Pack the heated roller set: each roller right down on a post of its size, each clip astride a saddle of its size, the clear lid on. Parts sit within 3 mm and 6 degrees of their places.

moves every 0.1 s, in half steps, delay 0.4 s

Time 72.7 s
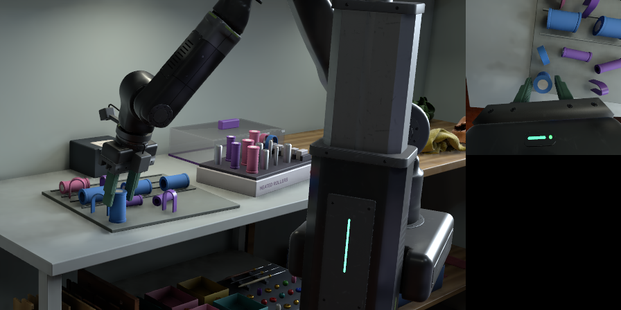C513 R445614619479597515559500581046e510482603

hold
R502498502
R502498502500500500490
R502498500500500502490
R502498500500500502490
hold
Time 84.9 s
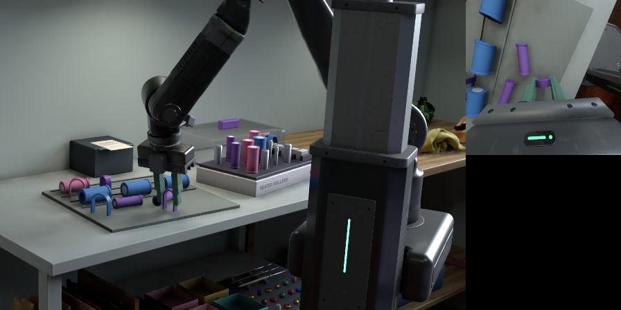C513 R470615640508598519592500462027e514479614

R552462588502468500500
R554466590502466498500
R556470590500466498500
R556470590500468500500
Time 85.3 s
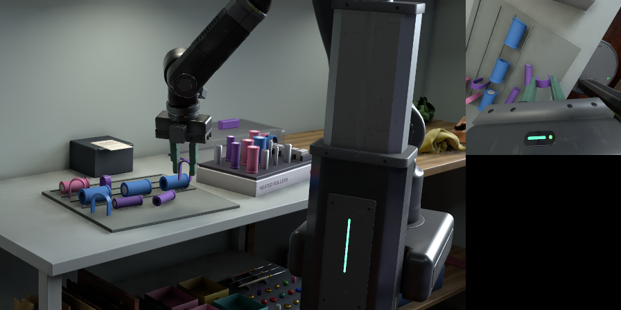C513 R479603655504598519598500479027e528470622

R554468588502468500500
R554468588502466500500
R554468590502466500500
R554468590500468498500
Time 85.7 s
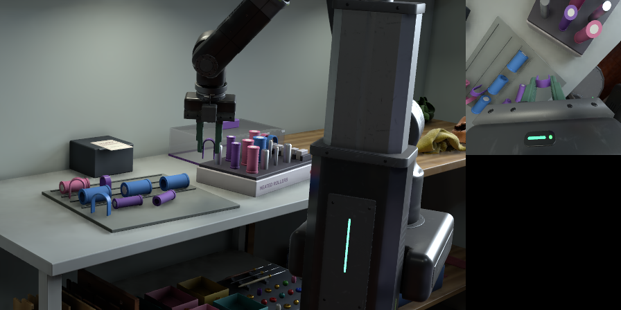C513 R491596675499598520600500505027e539466630

R554468588500468498500
R554468588502466498500
R556468588502466500500
R554468588500466500500
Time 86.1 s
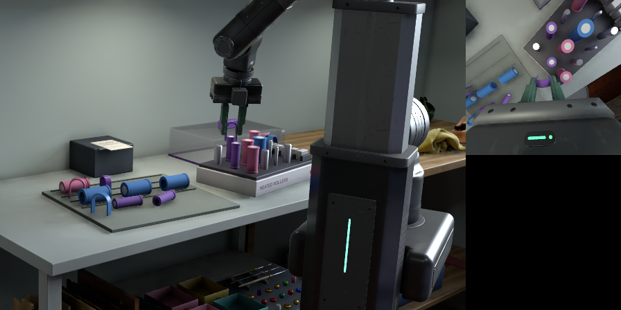C513 R503589695493598519595501530027e548464636

R554472588500466498500
R554476588500466498500
R556490588502466500500
R555510584502468500500
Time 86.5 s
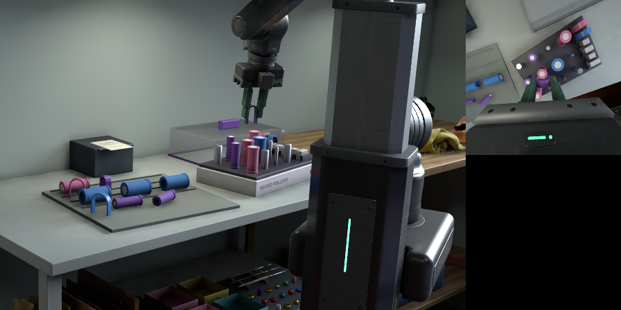C513 R515582714489598517585500553027e554464643

R545544568500474500500
R530570550500480500500
R518568525502488498500
R507550507
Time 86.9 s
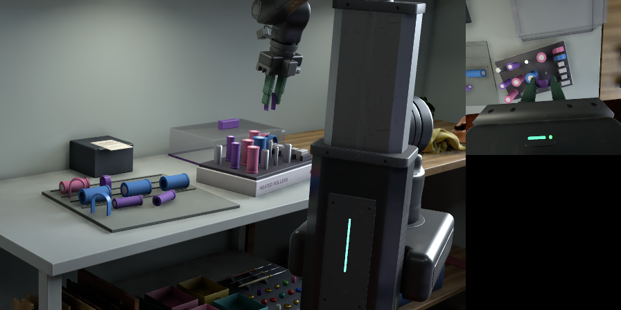C513 R526579734485598514569500573027e556468655

R502530498
R501520496
R500510498
hold
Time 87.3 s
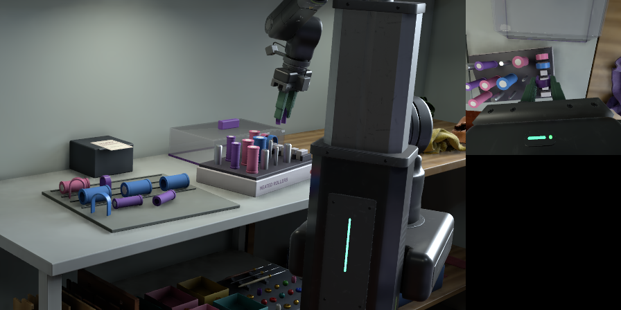C513 R532592744484598512559500581027e554475667

hold
hold
hold
hold
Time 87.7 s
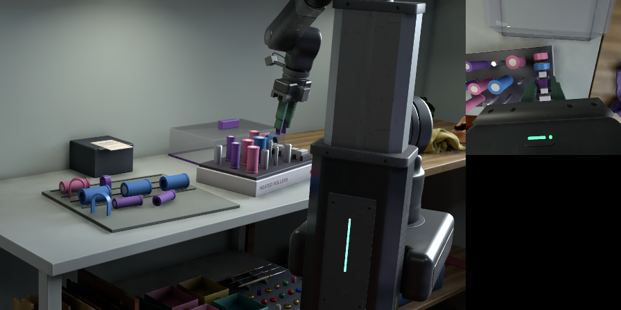C513 R532596744484598512559499581027e554476669

R501496494
hold
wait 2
R500512498500500502500
R500526498
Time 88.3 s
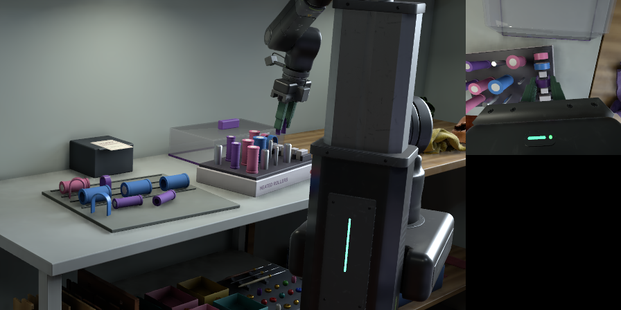C513 R532596743484598512559499581027e554476668

R500532498502500502500
R500532498
R500530498
R502530498
R502526498
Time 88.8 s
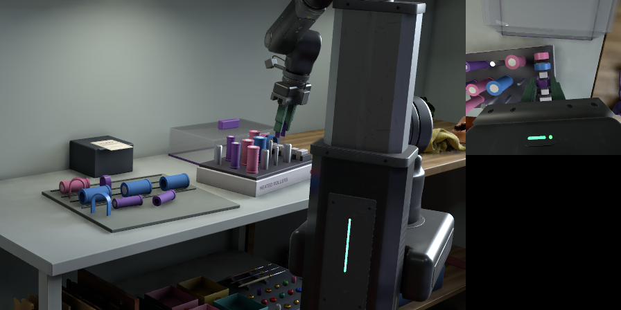C513 R532600743483598512559500581027e553477671

R503528496
R502532498
R502532498
R502522498
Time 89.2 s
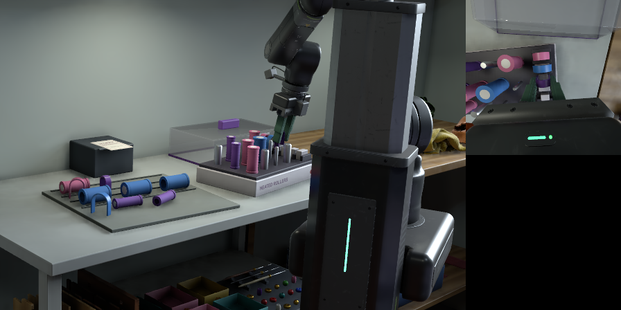C513 R532606743482597513559500581027e552480674

hold
hold
R502508498
R502502498498500498510
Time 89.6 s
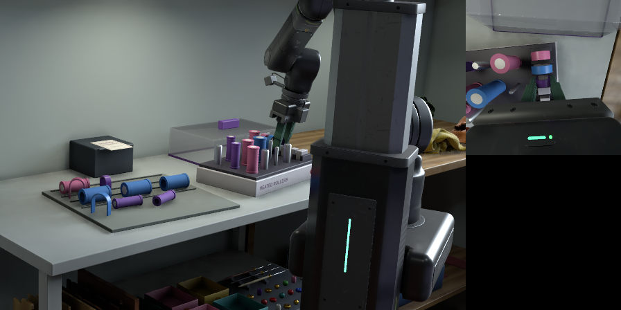C513 R532609743482597513559500581027e551481676

R502500498
hold
R502500498500500500500
hold
hold
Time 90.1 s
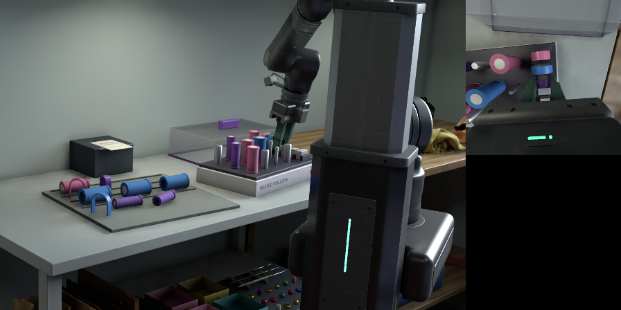C513 R532609743482598513559500581031e551481676

R501472496
R495442493500498500503
R481416483500492500500
R466410470500486500500
R447426455502478502500
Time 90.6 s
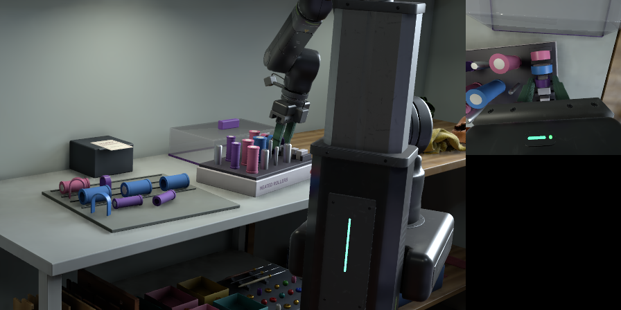C513 R532608743483598513559500581037e551480674

R429452440501472504500
R418478432501470504500
R416496431502468502500
R416510429500466502500
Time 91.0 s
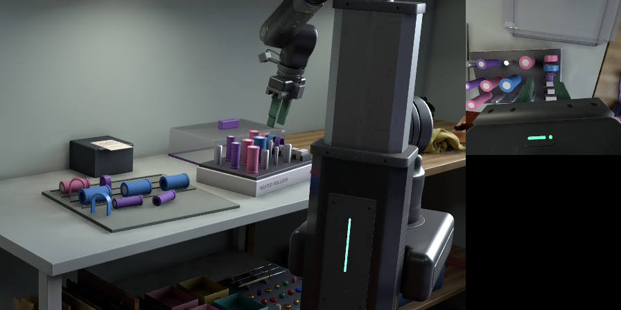C513 R524590737481597511550500587040e553472662

R416514429499466504500
R416514429501468504500
R416514429501468504500
R416516429499468504500
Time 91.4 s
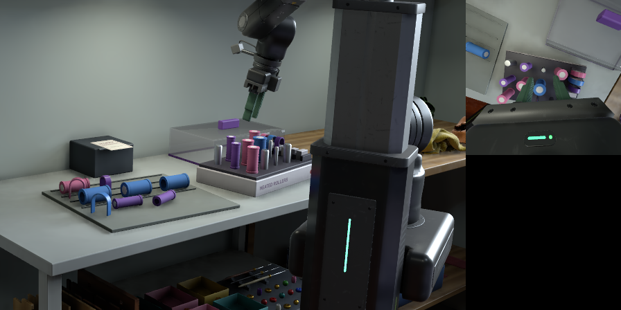C513 R506588722477597507528500596040e548470654

R418516430499466504500
R418516430499466506500
R418516430499468506500
R418516430497468504500
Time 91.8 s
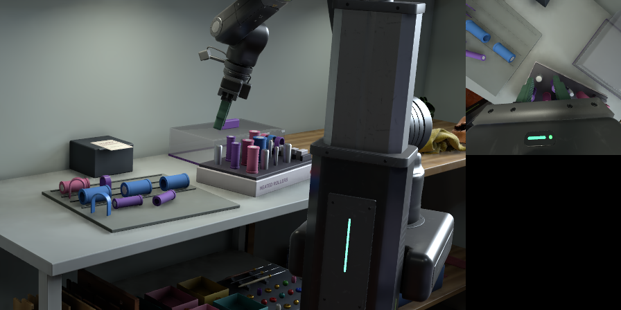C513 R487592707474596501503500600040e540471650

R416514429497468504500
R416514429499468504500
R418516430499466504500
R420516430497466504500
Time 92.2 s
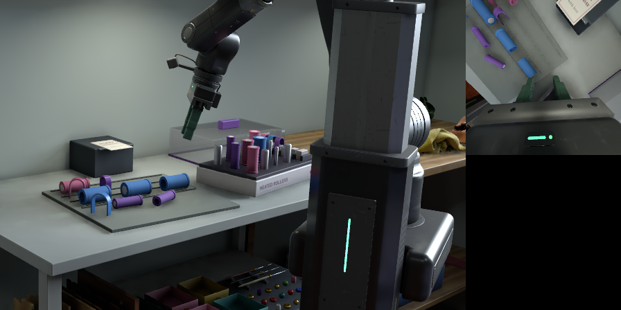C513 R469596691472596493478500597040e530474646

R420516430497468504500
R420520432497468504500
R425522437497470504500
R447524453497478504500
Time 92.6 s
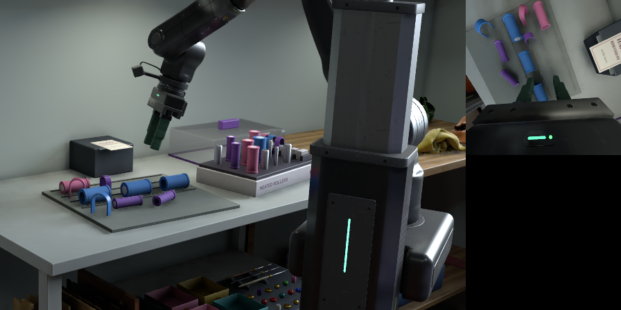C513 R450600675472595485454500589040e519479642

R470522471500488502500
R488520488500494502500
R496518497
hold
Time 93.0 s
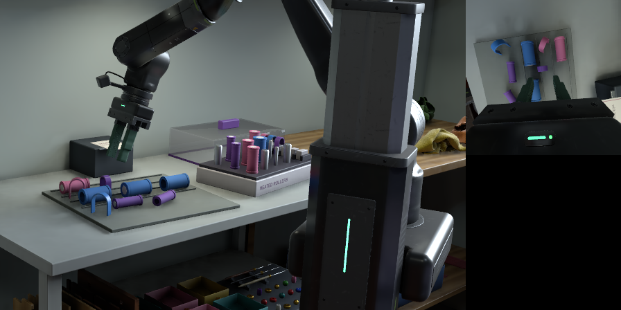C513 R434605662475594478436501577040e508486638

hold
hold
hold
R502500500
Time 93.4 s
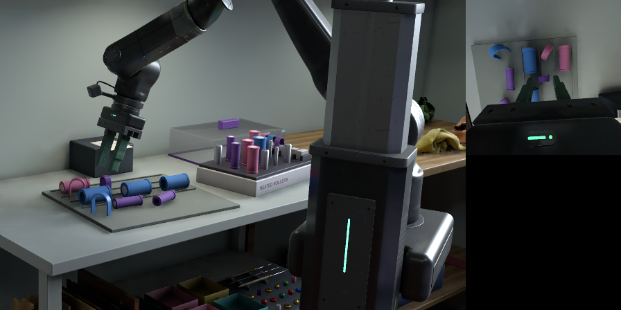C513 R432609660475594477434500575040e506489638

hold
R504500503
R504500503
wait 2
R500520500
R500540500
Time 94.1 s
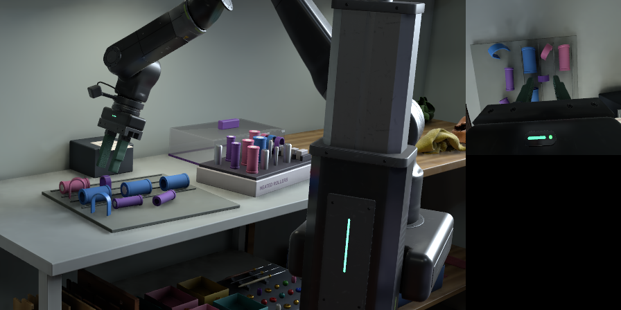C513 R433609661475594477434500575040e506489639

R500546500
R502538500
R504522501
hold
hold
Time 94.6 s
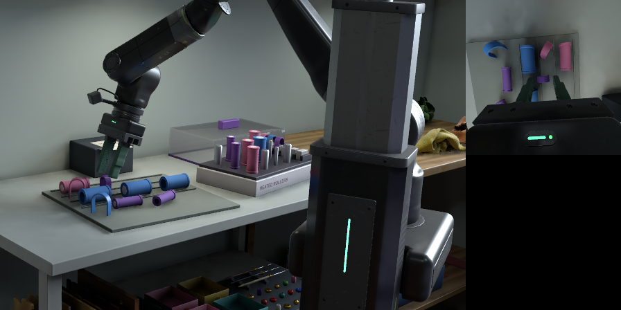C513 R432615661475594477434500575040e502493640

R500498500500502500460
hold
R502500500
hold
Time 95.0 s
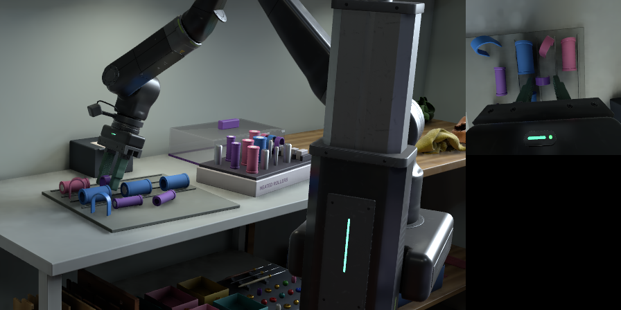C513 R432619661475594477434500575040e501494640

hold
hold
hold
hold
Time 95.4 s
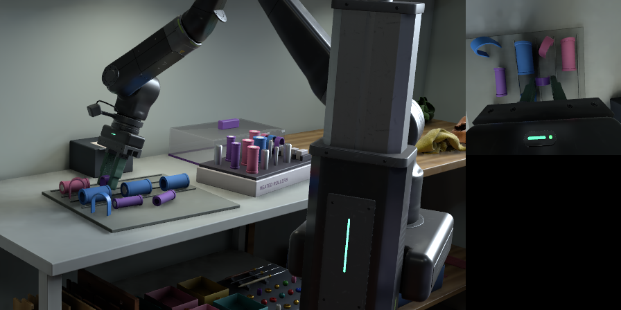C513 R432619661474594477434500576027e501494640

R511472506500502500500
R524448516502506500500
R547436532502516502500
R569442546500524500500
R582452554498528500500
R586464559500530500500
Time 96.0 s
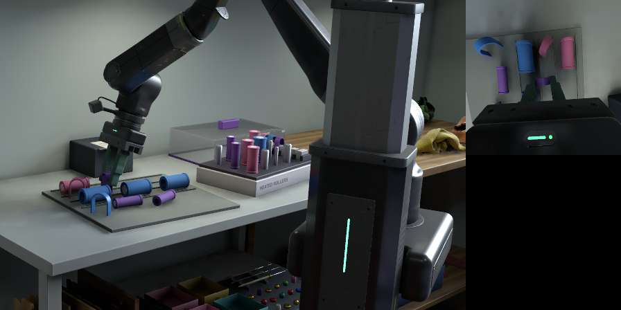C513 R434613662474594479436500577027e505490640

R589470561500532500500
R589474561500532498500
R589476561500532498500
R591476562500532500500
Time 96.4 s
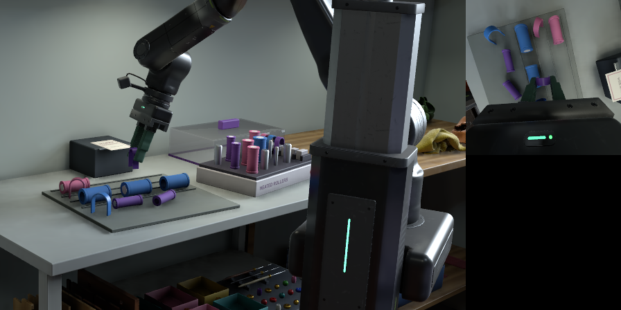C513 R451603674469594484453500588027e519480642

R591476562500532500500
R591476562500530498500
R589476561500530498500
R591476562500532500500
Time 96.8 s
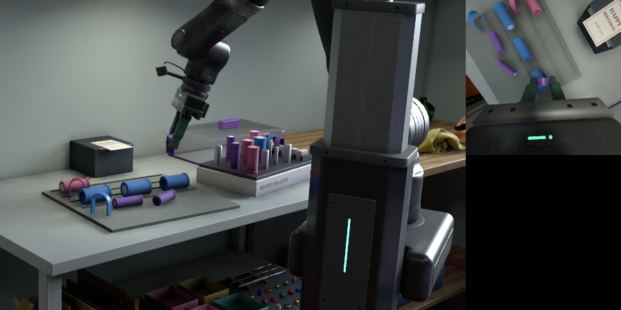C513 R471597688466594492476500597027e532473645

R591476562502532500500
R591476560502532498500
R591476560500532498500
R591476562500532500500
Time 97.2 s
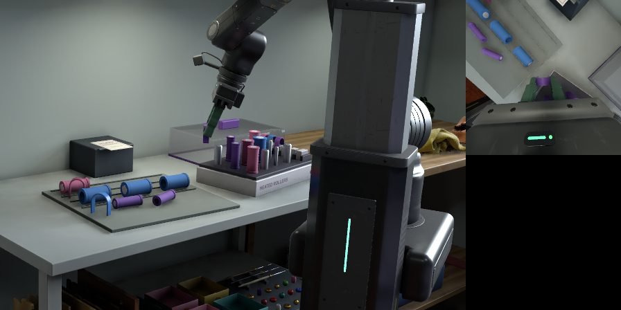C513 R490592701465594500500500600027e544469647

R591476562500532500500
R591476560500532498500
R591482560500532498500
R591492562502530498500
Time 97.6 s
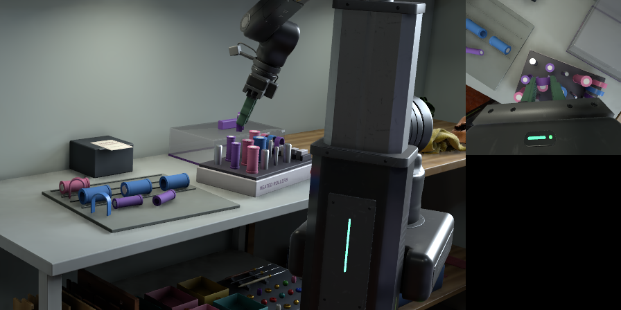C513 R510587715466594508525500597027e554466648

R588516557502530500500
R577536549500526500500
R548546530500516498500
R520544513502508498500
